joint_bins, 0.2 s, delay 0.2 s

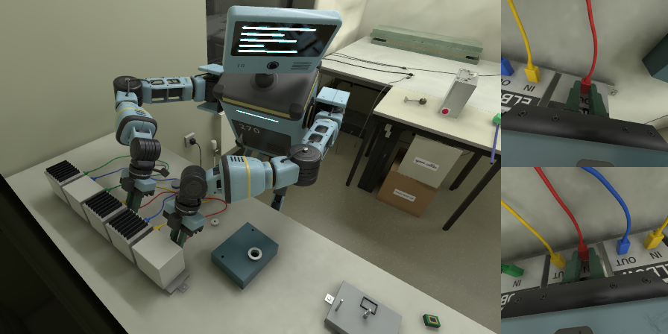R joints 131 41 -106 98 -111 69 -105, 631 -232 58, 45 -7 -89, 20 98 2, 16. L joints 123 3 -93 59 -102 70 -133, 676 -25 62, 35 -12 -93, 21 98 -5, 16. Torso joints 332. Base. Camera 1029 314 729, -73 -27 -62, -40 91 7

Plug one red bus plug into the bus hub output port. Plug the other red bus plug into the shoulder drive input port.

128 124 132 115 148 135 112 0 128 128 128 129 128 128 128 0 128 128 128 128
